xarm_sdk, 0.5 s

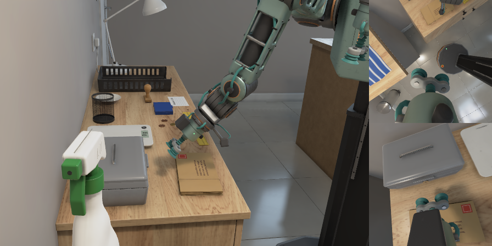R 519 -425 83, 49 -49 -72, -72 -69 -1, 40. L 458 -26 389, -1 -16 -99, -100 7 0, 40. Camera 1238 124 535, -76 -53 -38, -59 81 4
right.set_servo_cartesian([519.0, -424.8, 83.1, -178.8, -44.3, -46.8])
right.set_gripper_position(850)
left.set_servo_cartesian([458.0, -25.9, 389.2, -179.7, -9.2, -93.8])
left.set_gripper_position(850)

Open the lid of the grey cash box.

right.set_servo_cartesian([529.1, -429.6, 60.3, -181.2, -45.0, -44.1])
left.set_servo_cartesian([457.8, -26.3, 389.3, -179.8, -9.2, -93.9])
